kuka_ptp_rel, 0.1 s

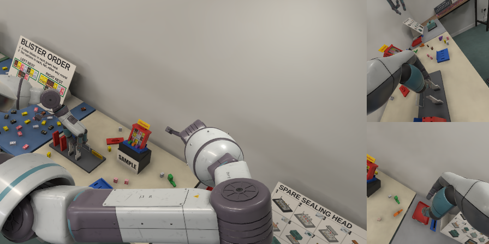R joints -24 119 23 122 63 -42 67, 627 -355 331, 1 -1 -100, 100 1 1, 16, tips 21 32 153, 23 84 155, 8 54 93. L joints 57 63 -68 112 95 -46 -44, 528 180 99, -1 -12 -99, -22 97 -11, 0, tips 21 -47 153, 25 -64 155, 9 -54 82. Torso joints 546. Base. Camera -224 -643 1274, 69 30 -66, 53 -83 17

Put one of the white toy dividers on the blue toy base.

R: PTP_REL {A1 -0.09, A2 0.04, A3 0.01, A4 -0.06, A5 0.00, A6 0.05, A7 0.00}
R: GRIP(16.1)
L: PTP_REL {A1 1.04, A2 0.14, A3 -0.10, A4 1.12, A5 -0.33, A6 -0.48, A7 1.68}
L: GRIP(0.1)
L: SET_middle({middle_x 0.0, middle_y -1.2, middle_z -1.0})
